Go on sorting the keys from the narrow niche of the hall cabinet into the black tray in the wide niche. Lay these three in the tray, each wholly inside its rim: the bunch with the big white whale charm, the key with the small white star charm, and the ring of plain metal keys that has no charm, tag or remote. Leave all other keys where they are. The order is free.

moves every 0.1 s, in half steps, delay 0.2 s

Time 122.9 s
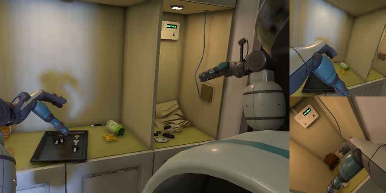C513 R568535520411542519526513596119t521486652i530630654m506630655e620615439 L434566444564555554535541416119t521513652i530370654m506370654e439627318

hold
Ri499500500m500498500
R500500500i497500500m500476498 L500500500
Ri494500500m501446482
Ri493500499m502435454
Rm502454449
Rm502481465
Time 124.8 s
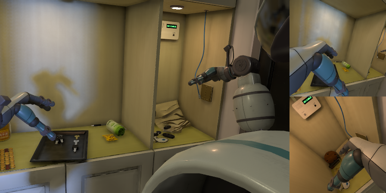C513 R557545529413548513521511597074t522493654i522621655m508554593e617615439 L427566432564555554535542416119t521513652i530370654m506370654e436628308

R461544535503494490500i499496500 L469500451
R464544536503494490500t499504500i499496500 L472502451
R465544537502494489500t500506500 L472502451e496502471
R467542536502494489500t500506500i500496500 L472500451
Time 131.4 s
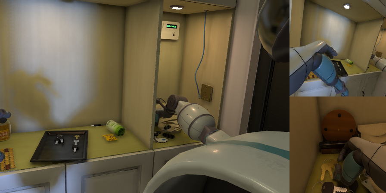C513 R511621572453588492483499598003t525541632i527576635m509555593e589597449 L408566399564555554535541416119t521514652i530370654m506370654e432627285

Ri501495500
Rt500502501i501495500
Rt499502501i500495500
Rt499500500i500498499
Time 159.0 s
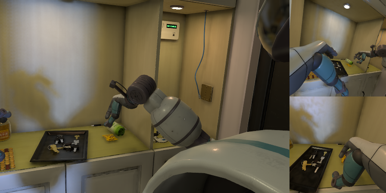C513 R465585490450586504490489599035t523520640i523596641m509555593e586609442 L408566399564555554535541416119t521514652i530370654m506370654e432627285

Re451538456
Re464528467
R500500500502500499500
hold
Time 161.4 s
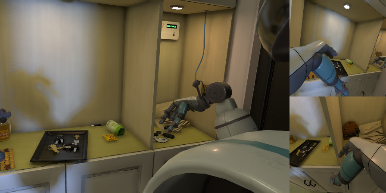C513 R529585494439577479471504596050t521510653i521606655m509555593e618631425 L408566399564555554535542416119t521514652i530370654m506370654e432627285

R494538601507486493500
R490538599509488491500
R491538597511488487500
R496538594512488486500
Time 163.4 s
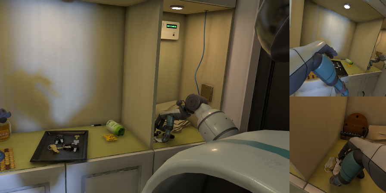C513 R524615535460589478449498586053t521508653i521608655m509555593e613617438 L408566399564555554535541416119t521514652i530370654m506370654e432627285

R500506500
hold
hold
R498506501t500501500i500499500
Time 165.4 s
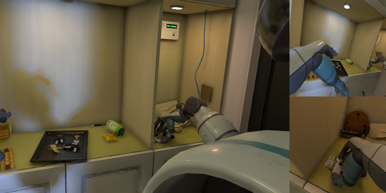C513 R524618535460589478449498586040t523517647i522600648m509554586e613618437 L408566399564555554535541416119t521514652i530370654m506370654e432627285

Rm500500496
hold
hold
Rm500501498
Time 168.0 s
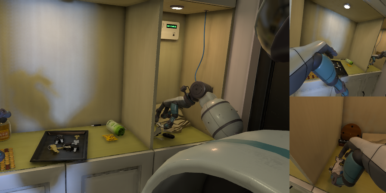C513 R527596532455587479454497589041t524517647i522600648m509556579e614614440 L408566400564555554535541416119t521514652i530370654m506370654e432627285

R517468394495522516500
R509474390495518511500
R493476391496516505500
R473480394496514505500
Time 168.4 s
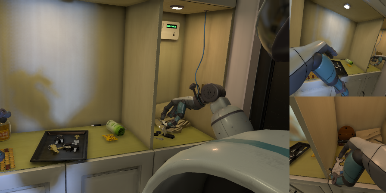C513 R530588513440579486472495596041t524517647i522600648m509556579e619627429 L408566399564555554535541416119t521514652i530370654m506370654e432627285

R450482403498512504500
R427486417498508501500
R410486434497506500500
R397490456496506501500
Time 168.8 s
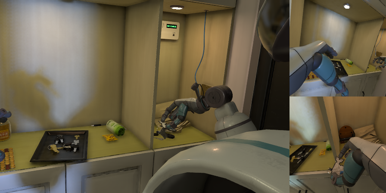C513 R526584491435576493484495599041t524517647i522600648m509556579e618635421 L408566399564555554535541416119t521514652i530370654m506370654e432627285

R391494475497504500500
R389496486497502500500i501490498
R388498495497504500500
R386500499
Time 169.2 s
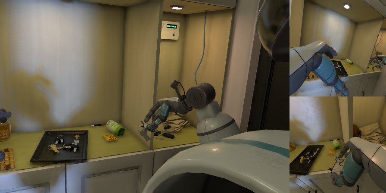C513 R505581481434575494488497599041t524517647i522600648m509556579e602634422 L408566399564555554535541416119t521514652i530370654m506370654e432627285

R386502503499504498500
R389506506
R389508511502502499500e448464520
R389512514502504499500e461458528
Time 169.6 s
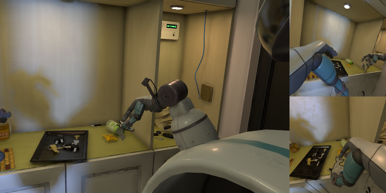C513 R481581481435576494490499600041t524516647i522600647m509556579e584630424 L408566399564555554535541416119t521514652i530370654m506370654e432627285

R391516517502504499500e469450535
R392522514503502498500e470448534
R394528517503502498500e472446533
R396534516503504498500e469444529
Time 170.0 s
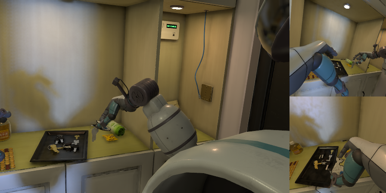C513 R457583483437577496492499600041t524516647i522600647m509556579e573621429 L408566399564555554535541416119t521514652i530370654m506370654e432627285

R399544514503504498500e469446525
R405554512503504498500e463456514
R415566509502504499500e456478494
R431578503502506499500e458502479
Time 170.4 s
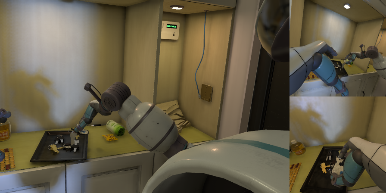C513 R435591486439579498494498600041t524516647i522600647m509556579e566608435 L408566399564555554535541416119t521514652i530370654m506370654e432627285

R450580496500506497500
R469570495500504497500
R482552496500502497500
R490540497
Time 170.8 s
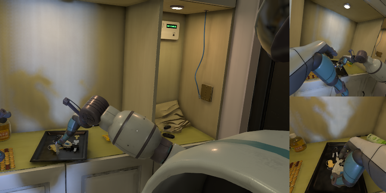C513 R420606487441581501498497600041t524516647i522600647m509556579e557606433 L408566399564555554535541416119t521514652i530370654m506370654e432627285

R496526498500502500500
hold
R500506500
hold
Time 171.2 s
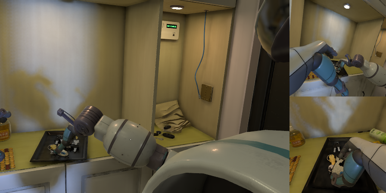C513 R417614486442581502499497600041t524516647i522600647m509556579e555609430 L408565399564555554535541416119t521514652i530370654m506370654e432627285

hold
R500502500t499504499i500495499
R503498500t500501500i500499500
R503494500502502499500t500500501i500500501
R503492500t500499502i500501502
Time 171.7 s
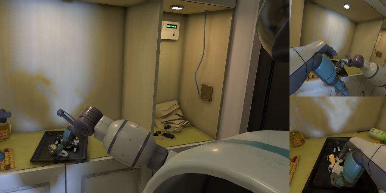C513 R417614486442581502499497600041t525517646i522600647m509556579e555609430 L408566399564555554535541416119t521514652i530370654m506370654e432627285

R502494499500500500500t500499503i500502503
R500494500t500499504i500503505m500499502
R500482500t496496505i500501505m500499507
R500464500t496496503i500503503m500498509e495480511
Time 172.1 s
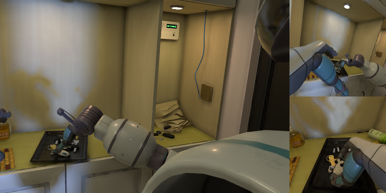C513 R418613486442582502500497600043t524515649i522602650m509556579e555609430 L408566399564555554535541416119t521514652i530370654m506370654e432627285

R505444496t499497501m500499509e496474515
R512432489t502498500m500500506e499476516
R527434473t501499500m500501504e509488513
R541440461e519500513
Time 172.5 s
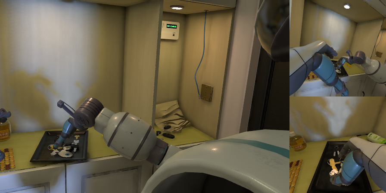C513 R418604485442581503500497600048t522511653i521605654m509554589e554606432 L408566399564555554535541416119t521514652i530370654m506370654e432627285

R549446455t499500500e527506510
R552458453m500500501e527510507
R541466461e522506506
R529480472
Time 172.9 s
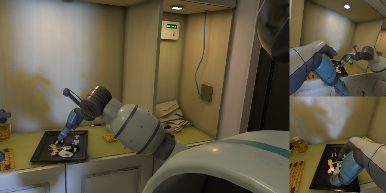C513 R427592477442581503500496600049t522511653i522606654m509555592e558605434 L408566399564555554535541416119t521514652i530370654m506370654e432627285

R515492487
hold
hold
hold
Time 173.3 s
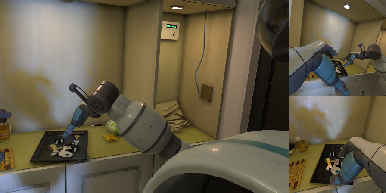C513 R432588472442581503500497600049t522511653i522606654m509555593e562606435 L408566399564555554535541416119t521514652i530370654m506370654e432627285

hold
hold
hold
hold
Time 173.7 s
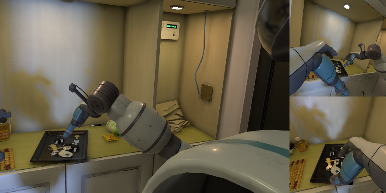C513 R432588472442582502500497600049t522511653i522606654m509555593e562606435 L408566399564555554535541416119t521514652i530370654m506370654e432627285

hold
hold
hold
hold
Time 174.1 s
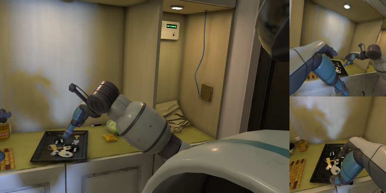C513 R432588472442582502500497600049t522511653i522606654m509555593e562606435 L408566399564555554535541416119t521514652i530370654m506370654e432627285

done
